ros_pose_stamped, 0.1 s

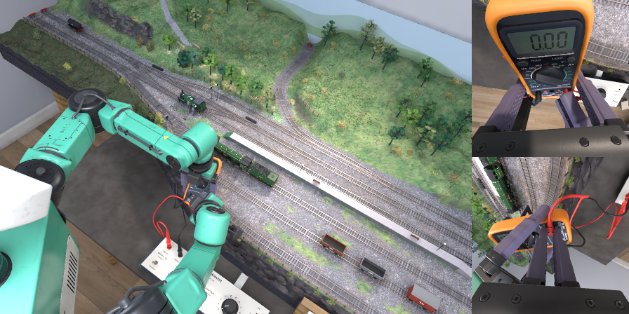R 413 254 127, 0 72 -69, -70 -49 -51, 8. L 409 288 102, 0 1 -100, 87 -50 0, 69. Camera 339 -249 936, 18 61 -77, 98 -18 9
right_pose: {position: {x: 0.4130, y: 0.2542, z: 0.1269}, orientation: {x: -0.851, y: 0.349, z: 0.147, w: 0.363}}
right_gripper: {position: 0.0079}
left_pose: {position: {x: 0.4089, y: 0.2879, z: 0.1022}, orientation: {x: -0.865, y: -0.501, z: -0.001, w: 0.003}}
left_gripper: {position: 0.0695}

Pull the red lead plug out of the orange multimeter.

right_pose: {position: {x: 0.4126, y: 0.2534, z: 0.1280}, orientation: {x: -0.851, y: 0.351, z: 0.143, w: 0.363}}
right_gripper: {position: 0.0004}
left_pose: {position: {x: 0.4081, y: 0.2856, z: 0.1057}, orientation: {x: -0.867, y: -0.498, z: 0.000, w: 0.000}}
left_gripper: {position: 0.0596}
